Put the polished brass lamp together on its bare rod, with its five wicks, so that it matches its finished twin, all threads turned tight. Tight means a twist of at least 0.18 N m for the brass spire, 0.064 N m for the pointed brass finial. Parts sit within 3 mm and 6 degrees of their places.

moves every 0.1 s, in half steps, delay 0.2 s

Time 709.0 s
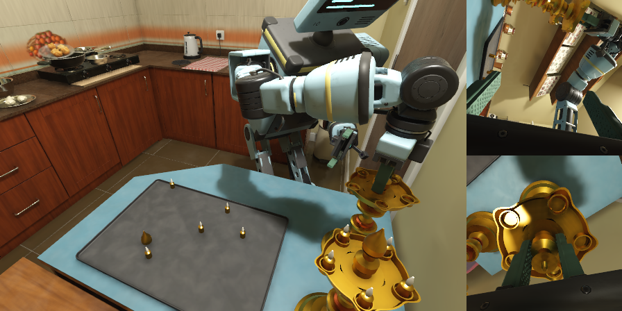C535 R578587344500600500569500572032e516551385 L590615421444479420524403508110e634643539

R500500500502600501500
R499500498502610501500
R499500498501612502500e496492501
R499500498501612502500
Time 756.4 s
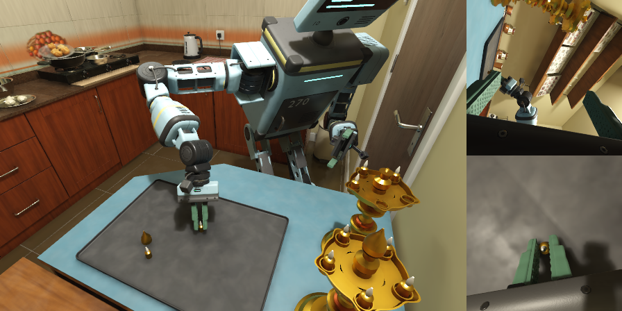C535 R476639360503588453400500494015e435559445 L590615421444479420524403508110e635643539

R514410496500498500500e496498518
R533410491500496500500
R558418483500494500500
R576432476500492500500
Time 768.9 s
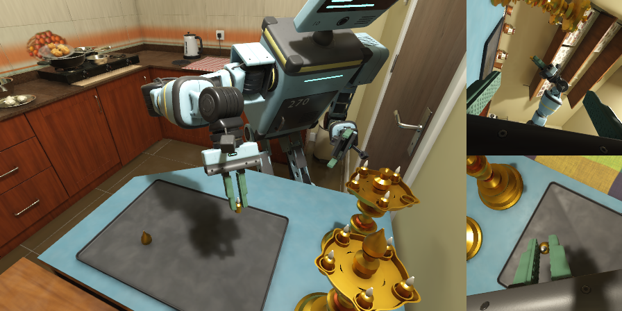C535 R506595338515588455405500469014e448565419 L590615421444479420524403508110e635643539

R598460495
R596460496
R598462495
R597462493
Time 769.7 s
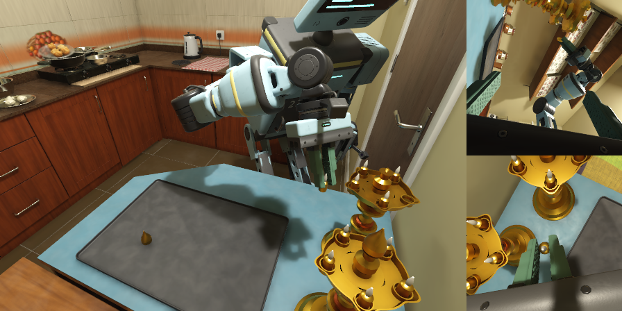C535 R551577335515588455405500468014e483561391 L590615421444479420524403508110e635643539

R595476494
R592488495
R588500496
R584504497
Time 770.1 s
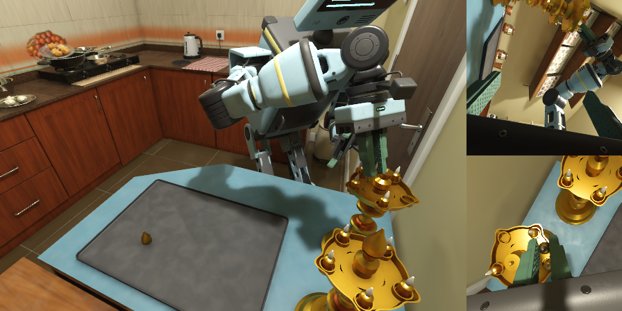C535 R569571334515588455405500468014e497556386 L590615421444479420524403508110e635642539

R563520496
R539538498
R518546497
R508540500
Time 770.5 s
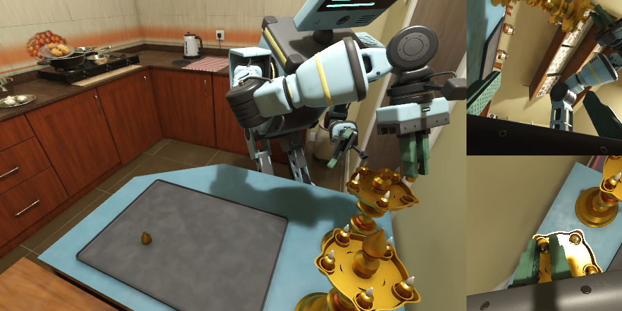C535 R587572334515588455405500468014e512555384 L590615421444479420524403508110e635642539

R502524501
hold
hold
hold
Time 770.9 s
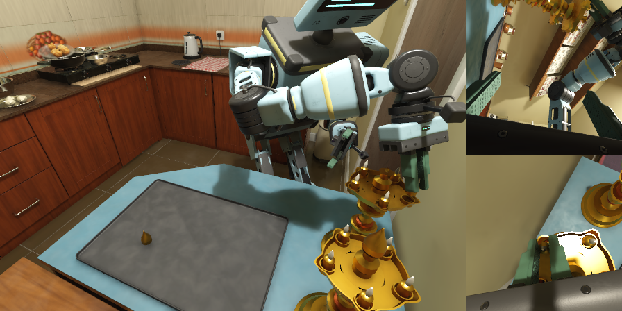C535 R589580334515588455405500468014e513560384 L590615421444479420524403508110e635642539

R500502500
R500506500
R500510500
R499510498
R499510498
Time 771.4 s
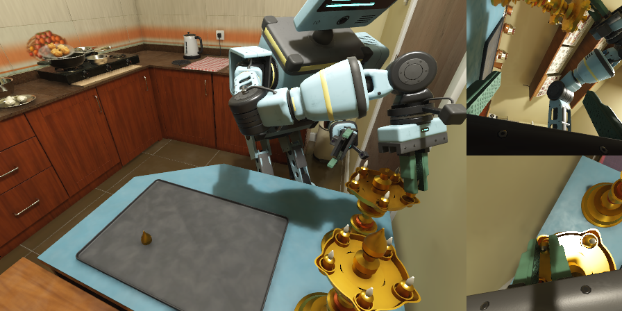C535 R589581334515588455405500468014e513560384 L590615421444479420524403508110e635642539

R500510500
R501510502
R500508500
R500510500
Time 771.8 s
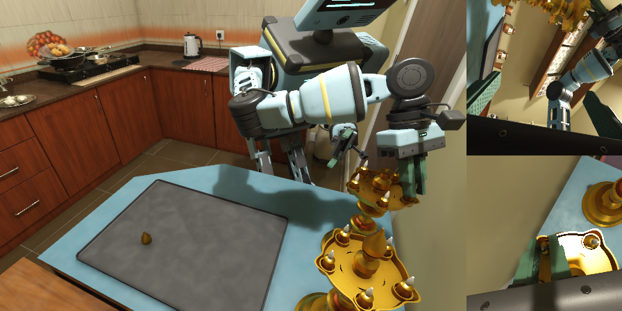C535 R589584334515588455405500468014e512561384 L590615421444479420524403508110e635642539

R500510500
R500508500
hold
R500508500502500501500
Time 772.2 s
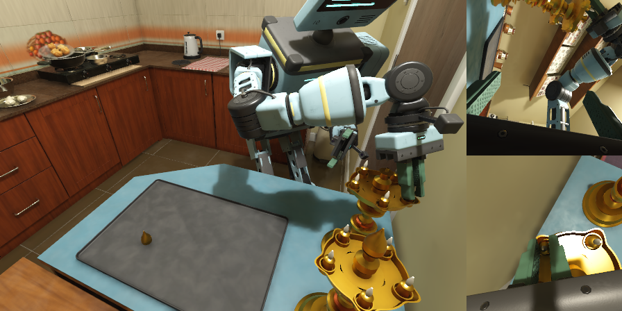C535 R589585334515588455405500468014e512562384 L590615421444479420524403508110e635642539

hold
R500500500500500500500
hold
hold
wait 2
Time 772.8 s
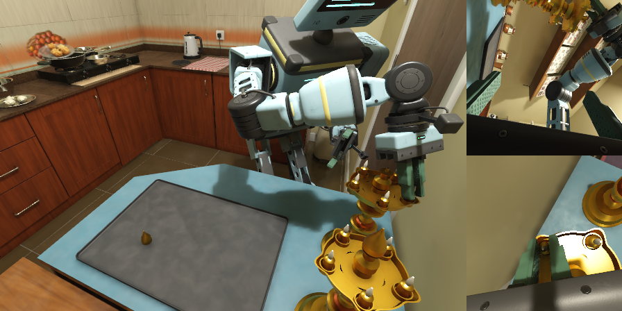C535 R589585334515588455405500468014e512562384 L590615421444479420524403508110e635642539

hold
R500500500502500499514
hold
hold
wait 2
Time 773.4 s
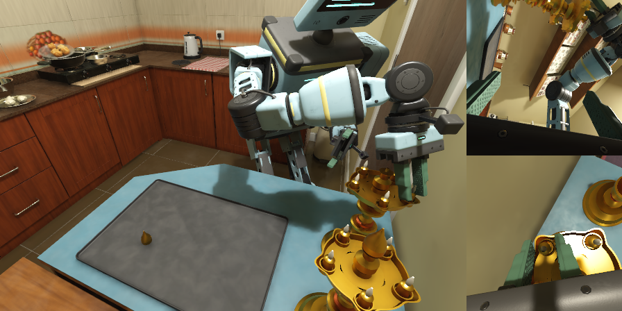C535 R589585334515588456405501468028e512562384 L590615421444479420524403508110e635642539

hold
R500494500
R500478500
R496460499
R483440498502502501500
R463436493504506501500
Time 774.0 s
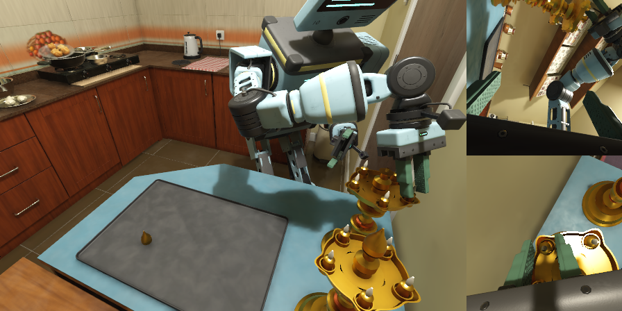C535 R589581334515588456405501468028e513560384 L590615421444479420524403508110e635642539

R431460489506508500500
R403488484508510500500
R392500481511510501500
R392504483511510501500
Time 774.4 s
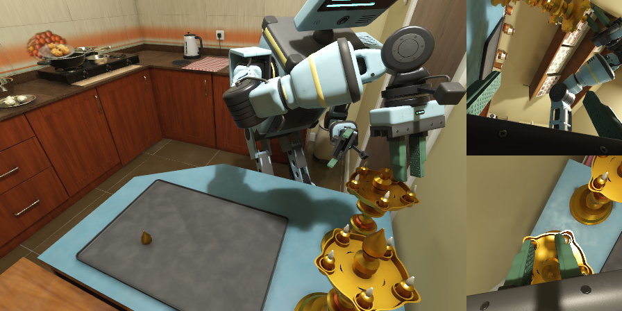C535 R575572331513590459404501474028e505556385 L590615421444479420524403508110e635642539

R395504484511510501500
R393504485511510501500
R393508485511510501500
R394514489511510501500
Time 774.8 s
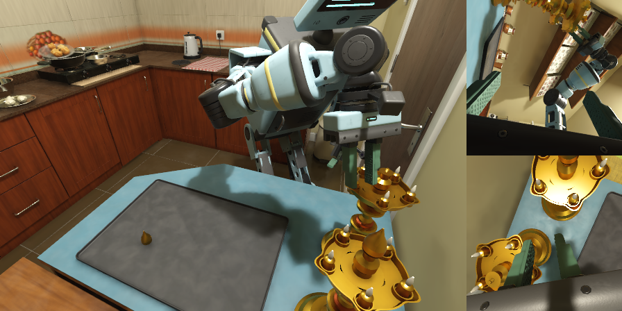C535 R555572328510593465402502480028e495557387 L590615421444479420524403508110e635642539

R393518495510512499500
R395524501510512499500
R396530506511510501500
R399536510511510501500
